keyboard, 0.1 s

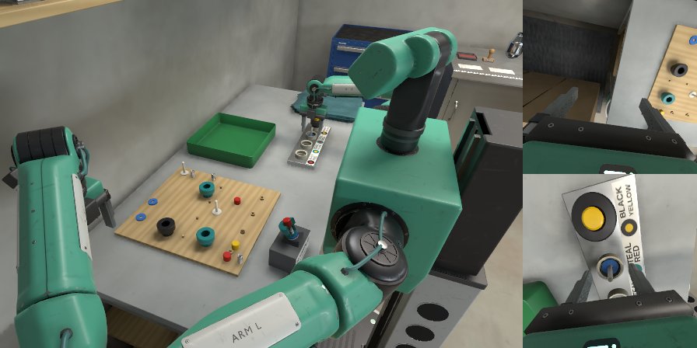R 238 709 1276, 1 100 -1, 91 -1 -41, 64. L -325 488 421, -1 100 0, 35 0 94, 110. Camera 767, 1 60 80, 100 -2 0

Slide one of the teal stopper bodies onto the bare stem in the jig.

R> a4 r9 s5
